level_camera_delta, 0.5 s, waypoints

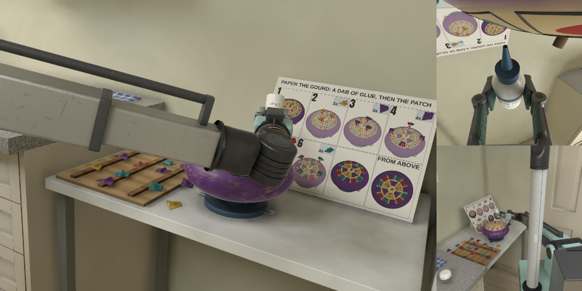R 135 194 893, 13 -12 98, -99 0 13, 36. Base. Camera 1215, 2 29 96, 100 -8 0

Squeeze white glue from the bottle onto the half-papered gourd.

R506511497499500500464 B500500500
